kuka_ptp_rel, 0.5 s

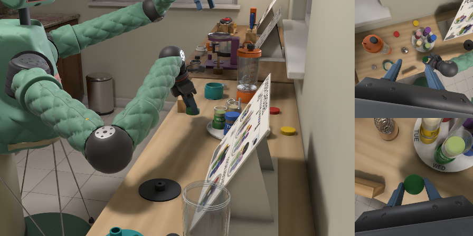R joints 74 66 -62 132 -105 90 53, 639 -286 56, 37 7 -93, 17 -99 -1, 50. L joints 105 12 -62 90 -87 99 29, 712 -170 404, 25 -33 -91, -80 -61 0, 61. Torso joints 496. Camera 306 -1674 575, 18 91 -36, 98 -20 0

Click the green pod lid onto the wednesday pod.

R: PTP_REL {A1 5.00, A2 -1.53, A3 2.67, A4 -8.46, A5 1.07, A6 8.83, A7 8.23}
R: GRIP(40.1)
